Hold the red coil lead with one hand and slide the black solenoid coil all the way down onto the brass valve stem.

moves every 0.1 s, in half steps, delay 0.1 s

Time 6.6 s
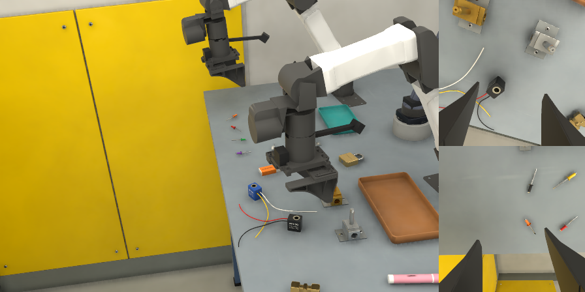C530 R501665622502600500524499403075 L537666478501600501524501403075

hold
R503498490496496501500 L496504501501506504500
R508496473492488501460 L489510506501518510469
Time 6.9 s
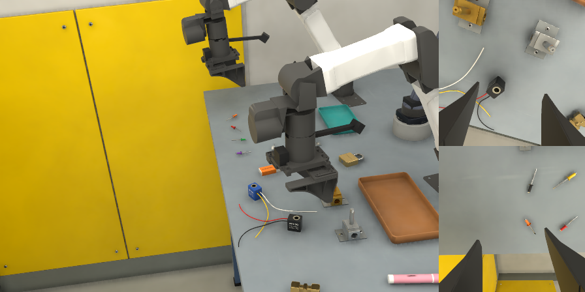C530 R501665621502600499525498403075 L537667479501600501523501403075

R515494453486480500460 L481520505502530516500
R521492434482472501469 L471526506501540520500
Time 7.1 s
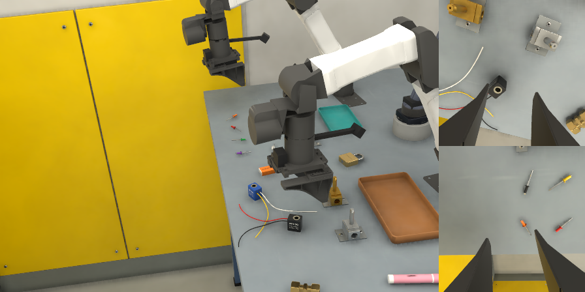C530 R502665617503600496530495405035 L535669479497600502514502401044

R519492424478468501500 L464530505502548524500
R517494421476468502500 L464530505502550526500
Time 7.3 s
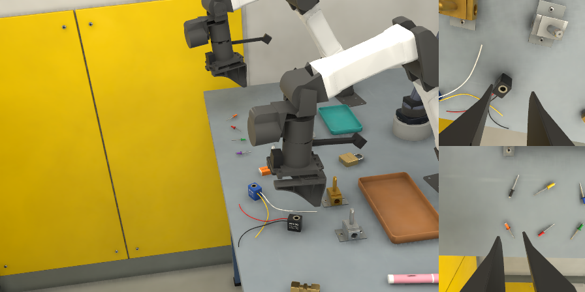C530 R504665610505599489540488409022 L531673479490599503499503400044

R516494429478472501500 L468526505502544524500
R512494446484478500500 L475520506501534518500
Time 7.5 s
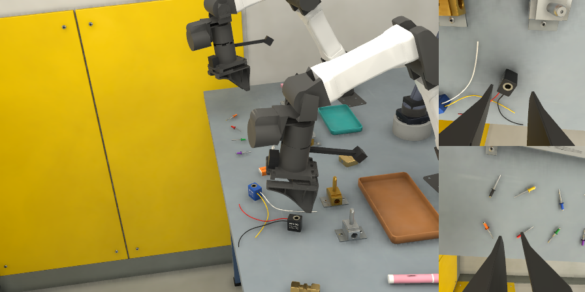C530 R506665603506598482549482415022 L528676479483598506483503402044

R507494465488486502500 L483510507500522512500
R501496480494492501500 L493502505501512508500
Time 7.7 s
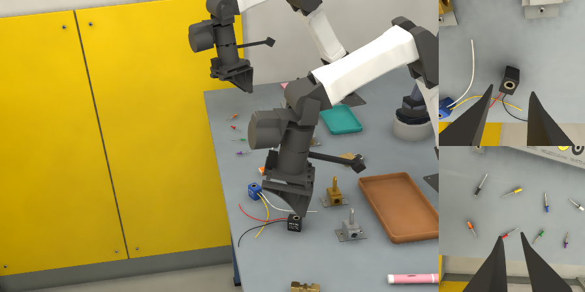C530 R507664599508598479553478418022 L526678479480598507475502403044

hold
hold
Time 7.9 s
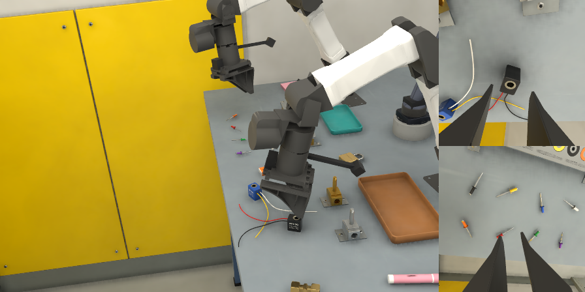C530 R507664599508597479553478418022 L526678479480598508473502404044

hold
R497500496498498500500 L498498502501504504500
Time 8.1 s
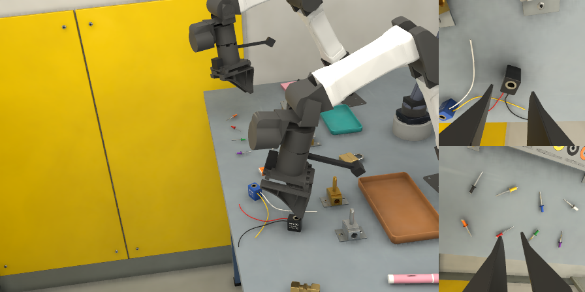C530 R507664599507597479553478418022 L526678479480598508473502404044

L497502505501510508500
L493510507502514512500
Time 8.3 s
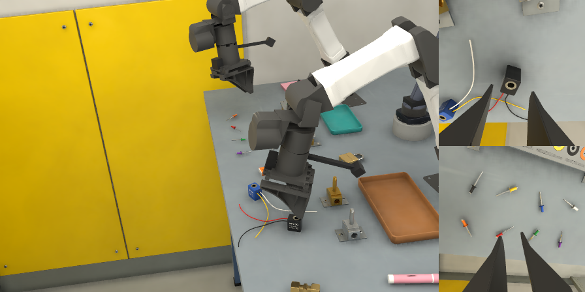C530 R507664599507597479554478419022 L526679480479597508471502404044

L491520507500518512500
L491536507501516510500
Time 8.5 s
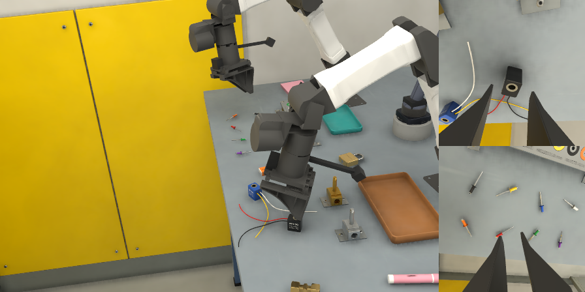C530 R507664599507597479554478419022 L525681480476597510466501406044

L491546507501512506500
L491540509502508502500
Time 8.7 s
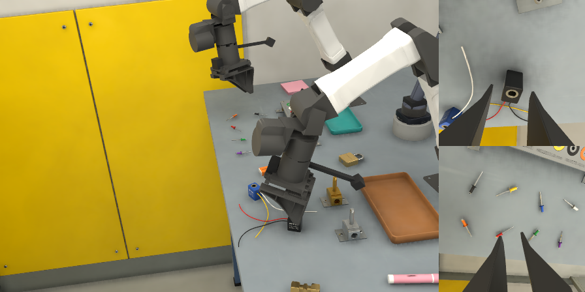C530 R507664599507597479554478419022 L525685480474596511463500407044

L493532507502506500500
L499526506
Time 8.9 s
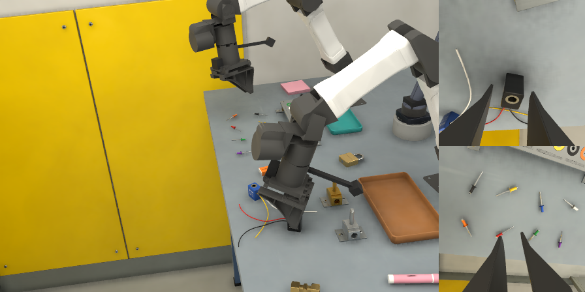C530 R507664599507597479554478419022 L523687481473596511461500408044

hold
hold
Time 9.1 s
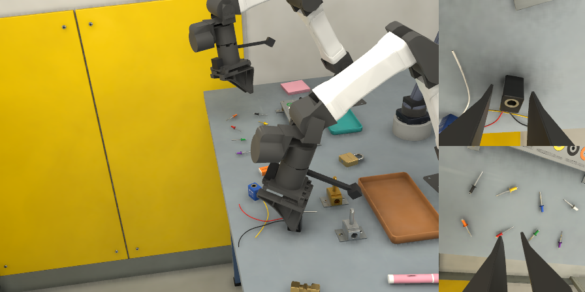C530 R507664599507597479554478419022 L523688481473596511461500408044

L503510506502502498460
L503510506502502498460
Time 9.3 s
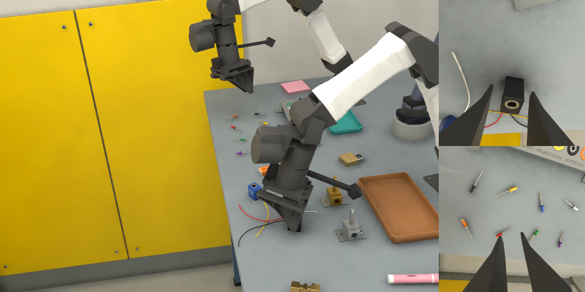C530 R507664599507597479554478419022 L523688481473596511461500408039

L503512506502502498460
hold
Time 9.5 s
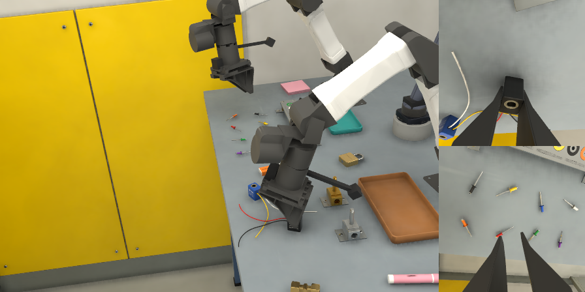C530 R507664599507597479554478419022 L523688481473596511461500408021

hold
L503510506
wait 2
R506498471492488499500 L499480506500504502500
R516496441484476498500 L499448506501506504500
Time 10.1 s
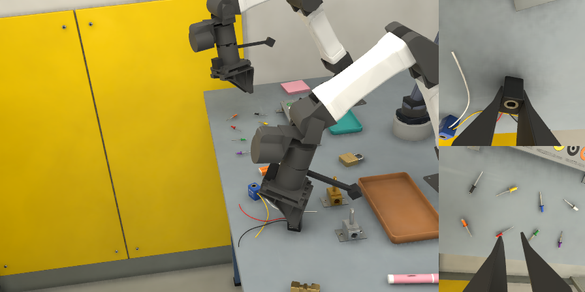C530 R507664597508597478555477420022 L524688481473596511461500408021

R527496407473462498500 L501414510501508504500
R534498386467454497500 L500392514499512506500
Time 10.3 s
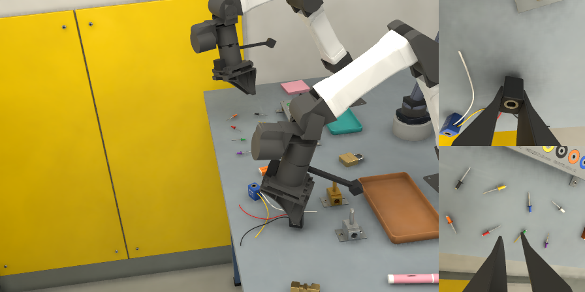C530 R510663589511595471564471429022 L525682482475596512459501409021

R538504375463448497500 L505386519499516508500
R540508375461446498500 L518394526501520508500
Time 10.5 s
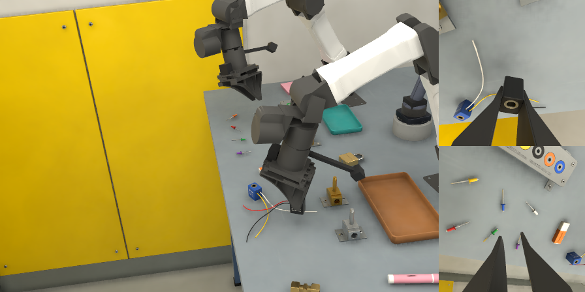C530 R514663577518591462575462445022 L525672483475596513455500411021

R542514373461446496500 L540412537501526504500
R540520373463448495500 L555430546500530500500
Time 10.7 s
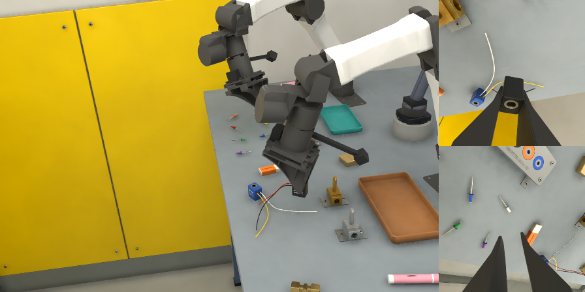C530 R518664565526585454583456465022 L529664486475596515448500415021

R542530373465448497500 L565448555502534500500
R549542378465450497500 L567464559502536502500
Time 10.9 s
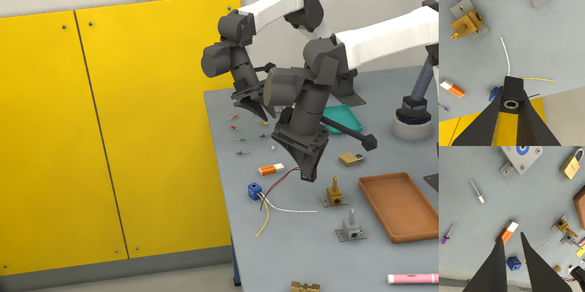C530 R521666552535579450587452486022 L535659491477596517439500421021

R554552383469456496500 L568492561500536502500
R557558393473460496500 L559516560501534504500
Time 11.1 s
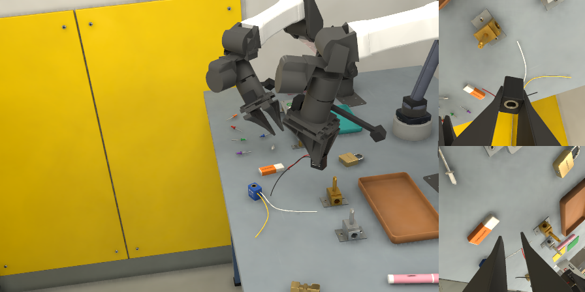C530 R528672538545572447587451508022 L543658498480596520428499431021

R550552414479470497500 L543534544501524504500
R541542437485478496500 L524538527501514504500
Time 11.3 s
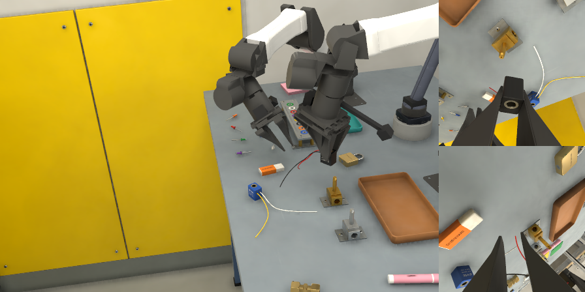C530 R532677531550568447586452519022 L547662502481596522423499436021

R527526464 L510524515501508504500
R512514484498494498500
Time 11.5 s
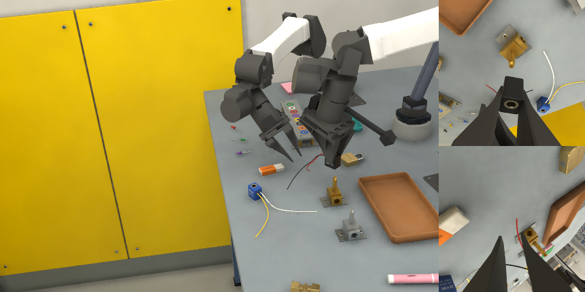C530 R534678528552567447585452522022 L547665503481596522422499437021

R505508493
hold
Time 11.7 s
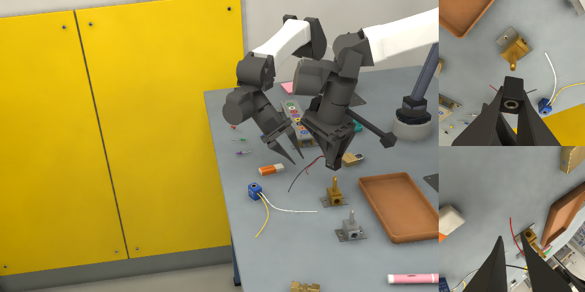C530 R534678528552567447585452523022 L547665503481596522422499437021

hold
hold
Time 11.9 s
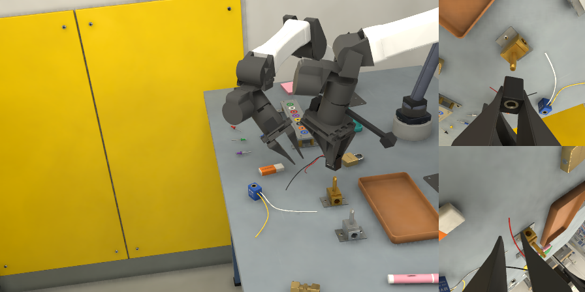C530 R534678528552567447585452523022 L547665503481596522422499437021

L498496502
hold
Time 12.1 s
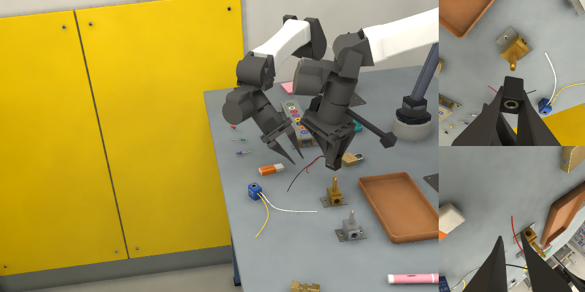C530 R534678528552567447585452523022 L547665503481596522422499437021

hold
hold
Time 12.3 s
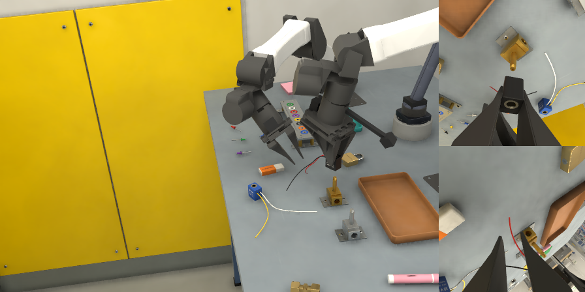C530 R534678528552567447585452523022 L547665503481596522422499437021

hold
hold
R508518489502500498500
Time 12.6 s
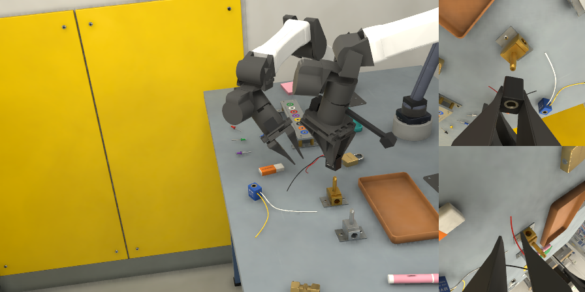C530 R534678528552567447585452523022 L547665503481596522422499437021

R515526478504500497500
R521536477506502497500
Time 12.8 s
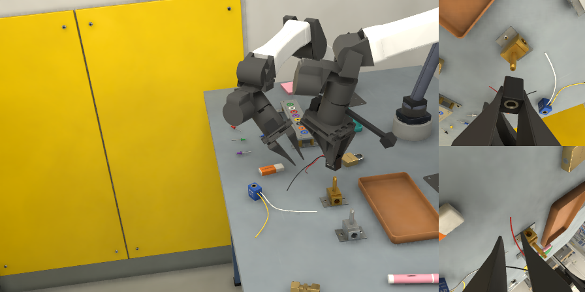C530 R535680526553567448584451523022 L547665503481596522422499437021

R523540480
R520536485504500499500
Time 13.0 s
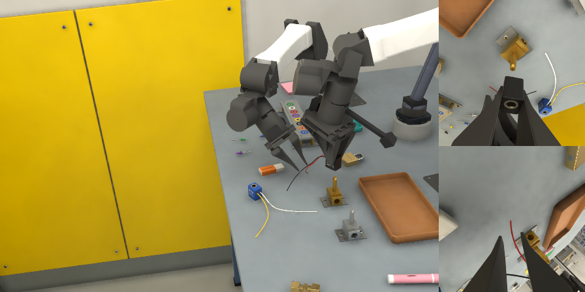C530 R537683524553567448584451522022 L547665503481596522422499437021

R517528489
R509516493502500500500
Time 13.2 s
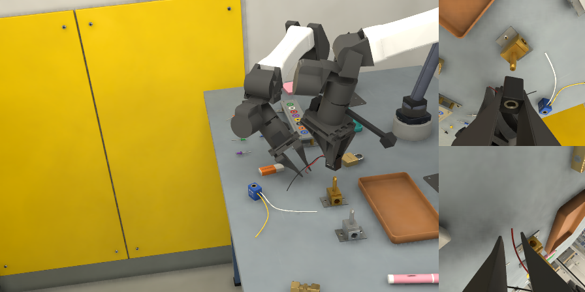C530 R539685523553567448584450522022 L547665503481596522422499437021

hold
hold
